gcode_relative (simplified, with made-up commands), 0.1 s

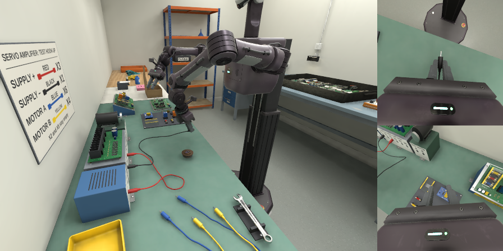R 553 -324 226, 55 39 -74, 58 -82 0, 32. L 390 45 65, -37 -10 -92, -26 96 0, 12. Base. Camera 661 891 505, -27 -87 -43, -96 29 0

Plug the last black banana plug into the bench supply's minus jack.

T1 G91 G1 X0.2 Y0.4 Z0.0
T2 G91 G1 X10.8 Y13.2 Z1.9 A-0.4 B0.0 C7.0 S0.0
